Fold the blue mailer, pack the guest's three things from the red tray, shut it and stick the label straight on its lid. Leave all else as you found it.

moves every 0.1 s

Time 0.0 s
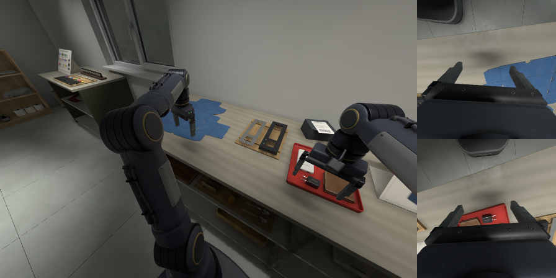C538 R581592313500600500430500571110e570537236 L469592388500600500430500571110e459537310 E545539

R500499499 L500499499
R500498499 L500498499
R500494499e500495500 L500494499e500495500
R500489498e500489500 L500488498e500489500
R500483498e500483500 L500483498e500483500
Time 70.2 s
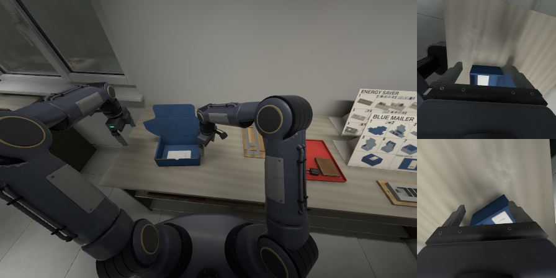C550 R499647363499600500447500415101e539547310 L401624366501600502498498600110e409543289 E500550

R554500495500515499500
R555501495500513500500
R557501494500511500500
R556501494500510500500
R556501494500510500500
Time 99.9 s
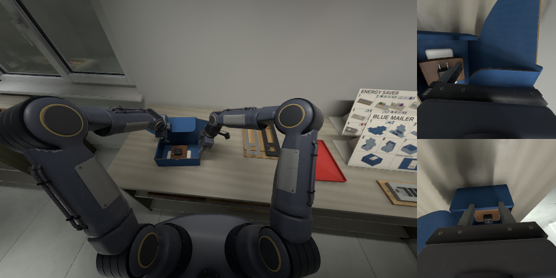C550 R486653367460592499502500400055e556558320 L440640388499585552498447585110e423541298 E500550

L500477491489500500500
L500469491486500500500
L500468494486500500500
L501468498485500499500
R501499499 L498469499485500499496
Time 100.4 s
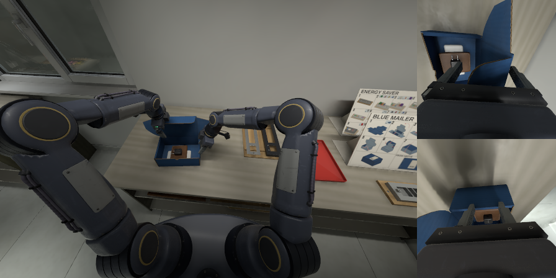C550 R486653367460592499502500400055e556558320 L440626385499595532498468595110e419542296 E500550

R508490500 L481479497488500499500
R516478500 L461491495492500500491
R521470501500500501500 L450498493494500500500
R523470503500500502500 L452500494494501499479
R526472510500500506500 L462503497494501493500
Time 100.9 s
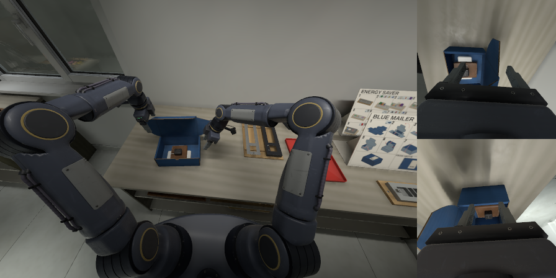C550 R492645367460591500502500400055e563553315 L424621383500598517498483598094e414545297 E500550

R527476516500500510500 L477507501495501487485
R528478520499500512500 L488508503496501484500
R527478522499500512497 L494508504496501483486
R519479527500500510500 L498507504497501482500
R509482532500500507489 L499507504497501482486
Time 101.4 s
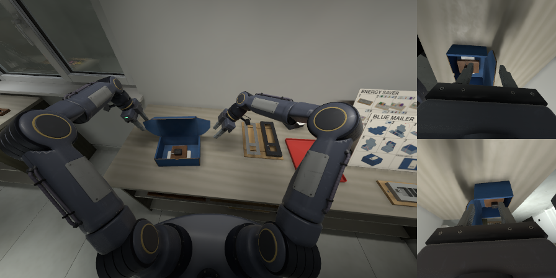C550 R506633377445583499502500400055e576558314 L415625384524597509497492600059e405554303 E500550

R495487530 L500507504497501482500
R483492524500500501488 L500507505497501482486
R473497513 L499507504497502482500
R470500504 L499506503497502484500
R479501499 L500503502498501490500
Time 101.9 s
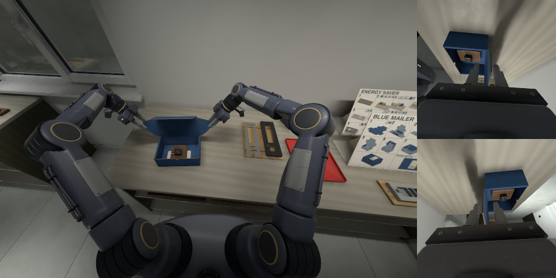C550 R498628389441581499502500400032e568564321 L414629387556583502498499600032e398568310 E500550

L501500500499500496500
hold
hold
R502501500500500500492 L502500501501500500492
R503502501500500500468 L502500502501500500468
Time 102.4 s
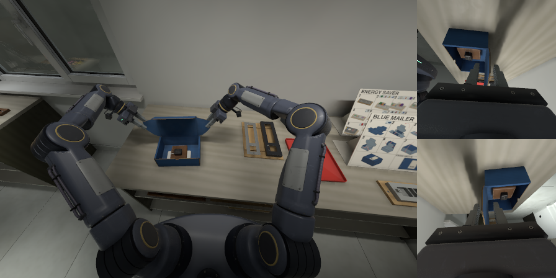C550 R496629389441581499502500400032e567564322 L414629388559581501498500600032e398571311 E500550

R503502501 L502499502
hold
hold
hold
hold
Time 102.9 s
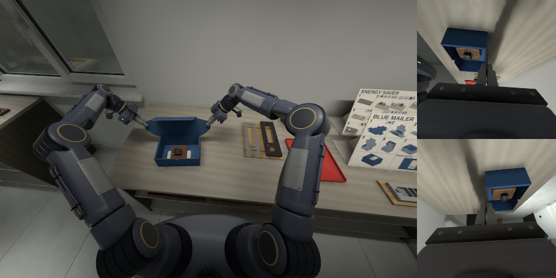C550 R496629390441581499502500400002e567564322 L415629388559581501498500600002e398571312 E500550

R501499498500501500500 L501499498500498501500
R500499495500508500500 L501499495500492501500
R500499491500516500500 L501499491500484501500
R499498488500520500500 L502499488500480500500
R499498488500521500500 L503499488500479500500
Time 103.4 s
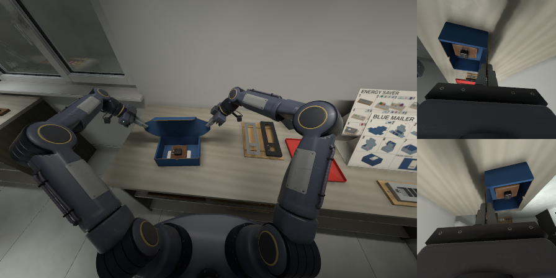C550 R496629387441581508487500401002e569558317 L415629386558581510484500599002e396563304 E500550

R498498489500521500500 L504499489500479500500
R497498490500521500500 L505498490500479500500
R496498490500521500500 L505498490499480501500
R496498491499519499514 L506498491499481501514
R498499494499512499500 L504499493500488500500
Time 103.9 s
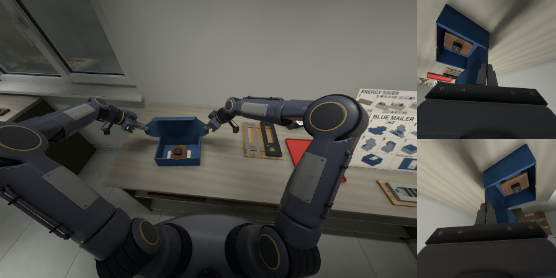C550 R494629382449581530449500414002e565546307 L417629381549581532446500584002e398551291 E500550

hold
R501500499
hold
hold
R503499498500498500523 L499499498500501500523
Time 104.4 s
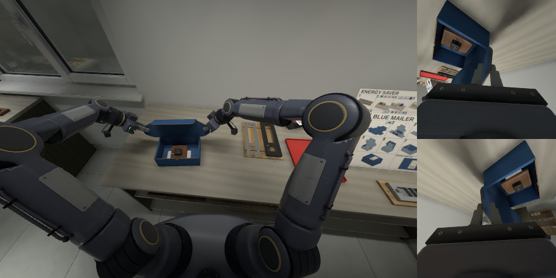C550 R494629382451581532445500416016e563545306 L417629381548581534443500582016e399550289 E500550

R516498497501492500500 L485498496500508500500
R531497497500485500523 L471496496500516501523
R533496505500480500500 L469496504500520501500
R522496515500479500507 L479496514500519500507
R511497528500479500500 L486497526500514500500
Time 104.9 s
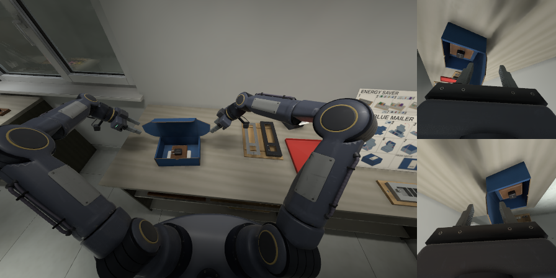C550 R505628384444581519468500405060e574552310 L406628383555581521465499594060e394559297 E500550

R503497535500480500505 L492497534500507500506
R499497536500480500500 L495497536500504500500
R496497533501481500500 L498496533501503500500
R490497522503485500500 L507496523503506501500
R483497508505489500500 L518496510505509502500
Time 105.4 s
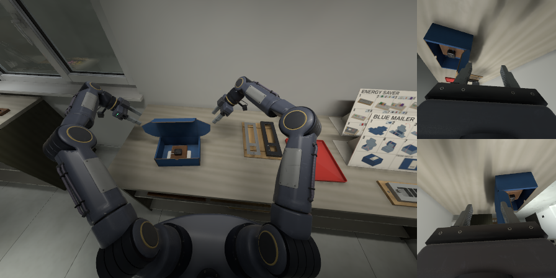C550 R504627400441581500502501400065e565571326 L405627399557581515476499597066e398577315 E500550

R479495501506491501500 L524495503506511502500
R479496499505493501500 L524495500505512501500
R487498488503495500500 L518497489503514501500
R495498474502498500500 L512498474502515500500
R496497467 L512497467501514500500
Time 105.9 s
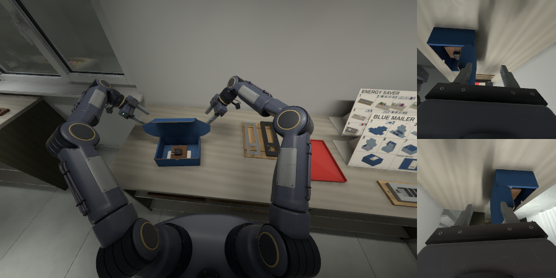C550 R496626398441581498513507401065e563569326 L414626397558581509496492600066e400573314 E500550

R488497469 L519497469500512500500
R480499477 L524499478
R477499483 L526499484
R477499488 L525499490500500500500
R480499493500500500492 L523499494500501500491
